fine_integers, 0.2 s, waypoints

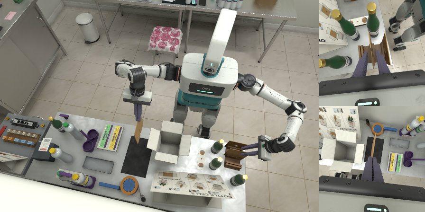R 444 -336 428, 34 0 -94, -1 -100 0, 2. L 428 282 160, -3 -45 -89, -100 6 0, 27. Base. Camera 828 -133 1315, -47 -11 -88, -19 98 -2
44403,-33593,42841,30927,-109,5468,191,42848,28192,16042,18935,-20194,4475,2693,0,0,0

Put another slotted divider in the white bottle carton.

44401,-33595,42849,30927,-110,5473,0,42839,28174,16037,18945,-20186,4472,0,-1,2,3
